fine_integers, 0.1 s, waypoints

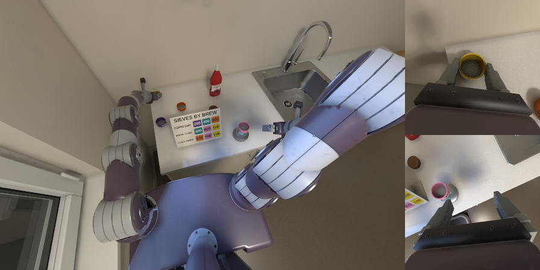R 295 -422 170, 53 -12 -84, -20 -98 1, 94. L 783 143 28, 72 -27 -64, -35 -94 1, 59. Camera 8 -15 738, 49 -10 -87, -21 -98 0
29507,-42207,17044,29362,-2983,8625,9375,78288,14279,2819,26653,-4758,12512,5898

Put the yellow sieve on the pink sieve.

29501,-42125,16978,29360,-2983,8629,9375,78135,14197,3451,26687,-4755,12428,5297
